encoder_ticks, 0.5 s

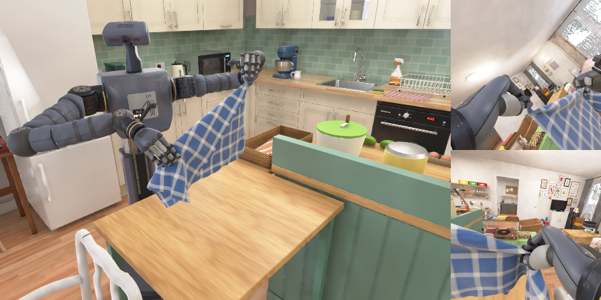R joints 77 44 -75 118 22 -59 102, 611 -63 304, 47 53 -71, 88 -18 44, 0, tips 16 35 126, 22 49 125, 4 49 126, -12 47 122, -28 49 109. L joints 103 88 -77 115 138 -28 -38, 500 266 493, 59 -54 -60, -37 48 -79, 0, tips 9 -51 121, 20 -43 123, 4 -56 128, -13 -47 121, -28 -49 109. Torso joints 750. Base. Camera 1395 -362 679, -78 48 -40, 53 85 -2
2922,2554,1199,3388,2299,1381,3204,0,16,35,126,22,49,125,4,49,126,-12,47,122,-28,49,109,3218,3045,1176,3353,3620,1727,1620,0,9,-51,121,20,-43,123,4,-56,128,-13,-47,121,-28,-49,109,750,0,0,2048

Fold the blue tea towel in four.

3004,2606,1187,3436,2314,1391,3051,0,18,69,111,19,32,117,5,39,121,-12,47,122,-28,50,109,3180,3169,1116,3454,3734,1779,1456,0,18,-72,111,19,-33,117,5,-42,121,-13,-47,122,-28,-50,109,750,0,0,2048
